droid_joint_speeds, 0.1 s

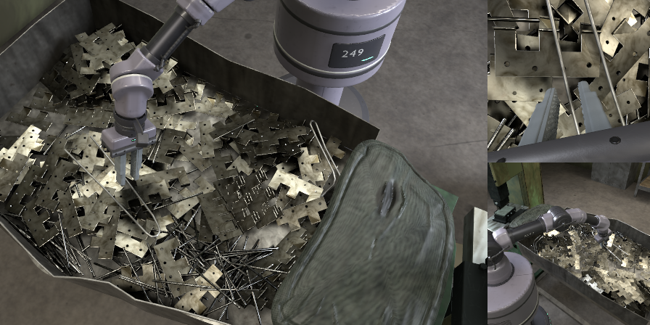R joints 66 80 42 0 46 -111, 352 -643 65, 25 -25 -94, 38 -86 33, 26. Torso joints 14. Camera 953 -524 1042, -50 14 -86, 25 97 1

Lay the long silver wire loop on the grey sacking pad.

[-0.01, 0.21, -0.33, -0.07, 0.14, 0.01, 0.77, 0.000]
